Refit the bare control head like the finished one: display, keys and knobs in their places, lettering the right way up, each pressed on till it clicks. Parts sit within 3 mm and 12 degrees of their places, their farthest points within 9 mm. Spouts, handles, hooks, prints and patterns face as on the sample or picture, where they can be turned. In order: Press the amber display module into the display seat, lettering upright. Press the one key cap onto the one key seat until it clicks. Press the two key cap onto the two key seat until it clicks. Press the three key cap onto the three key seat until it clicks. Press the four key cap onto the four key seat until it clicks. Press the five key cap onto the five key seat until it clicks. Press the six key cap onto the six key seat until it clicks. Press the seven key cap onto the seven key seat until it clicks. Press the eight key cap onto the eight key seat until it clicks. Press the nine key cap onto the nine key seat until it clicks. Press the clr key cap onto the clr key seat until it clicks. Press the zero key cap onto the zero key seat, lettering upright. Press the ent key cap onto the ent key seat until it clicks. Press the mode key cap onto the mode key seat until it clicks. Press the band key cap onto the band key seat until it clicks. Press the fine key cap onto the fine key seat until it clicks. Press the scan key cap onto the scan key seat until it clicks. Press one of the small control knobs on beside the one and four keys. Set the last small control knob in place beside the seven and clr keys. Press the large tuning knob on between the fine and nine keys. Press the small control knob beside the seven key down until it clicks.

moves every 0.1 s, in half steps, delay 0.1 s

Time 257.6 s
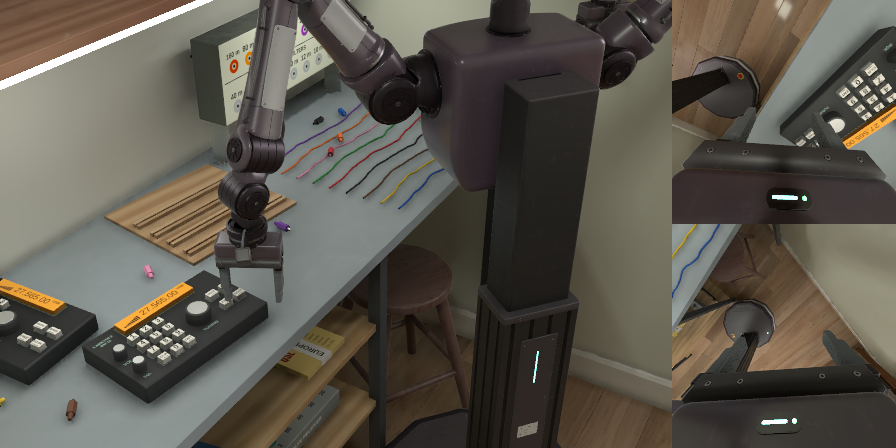C532 R643682709500600500595500532110e676599642 L456727545500600502400500505080e475592578

L512502491497496499500e486506514
Le487506511
hold
hold
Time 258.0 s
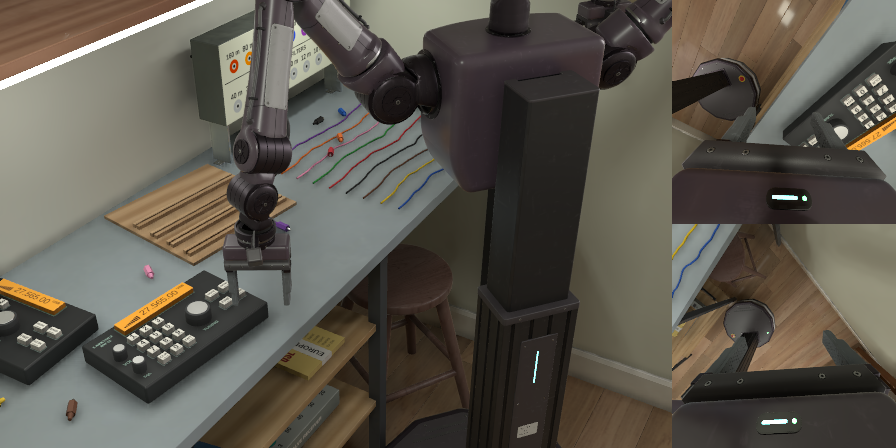C532 R643681709500600500595500532110e676599642 L458728544500600500400500502080e473593582

hold
hold
hold
L501500497
L501502497
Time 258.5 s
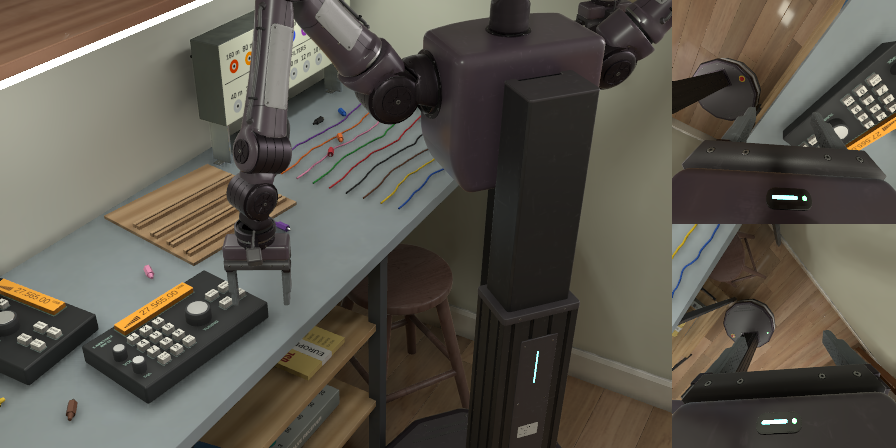C532 R643681709500600500595500532110e676599642 L458728544500600500400500502080e472593582

hold
L501500497
hold
hold
L497500497500502500500e491504505
